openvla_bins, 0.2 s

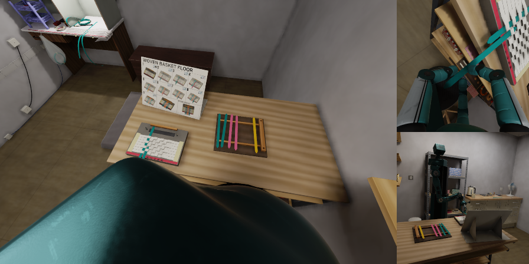R -324 251 702, 12 2 99, 94 -33 -10, 24, tips 0 -21 152, 17 10 152, -17 10 152. Base. Head 44 58. Camera 766, 0 -53 -85

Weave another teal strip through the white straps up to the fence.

126 135 124 128 128 128 26 128 130 127 125 127 127 130 127 127 128 128 128 128 128
